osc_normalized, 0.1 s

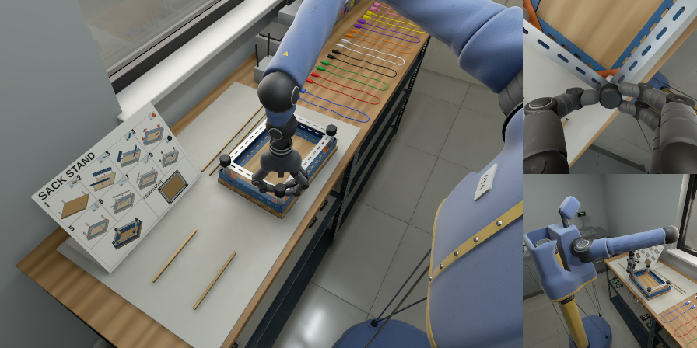R 565 -191 109, -1 0 -100, -94 -33 1, 26, tips 0 -26 159, 15 22 160, -15 23 160. Base. Camera 369 443 987, 24 -59 -77, -94 -35 -2

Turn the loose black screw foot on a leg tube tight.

[0.000, 0.000, 0.000, 0.004, -0.003, -0.286, 0.85, 0.000, 0.000, 0.000, 0.000, 0.000, 0.000, 0.000, 0.000, 0.000, 0.000, 0.000, 0.000]
